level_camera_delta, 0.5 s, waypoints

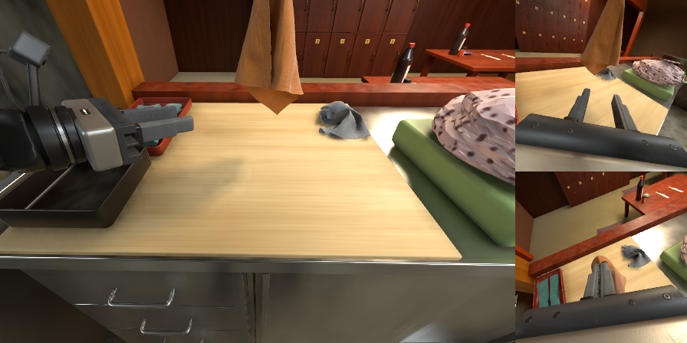R 20 -53 426, 21 57 79, 97 0 -26, 2. L -122 148 301, 71 17 68, 69 0 -72, 40. Base. Head 0 40. Camera 315, 0 64 77, 100 0 0

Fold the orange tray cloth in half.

R492504508500517500501 L506498498506491495500 B500500500
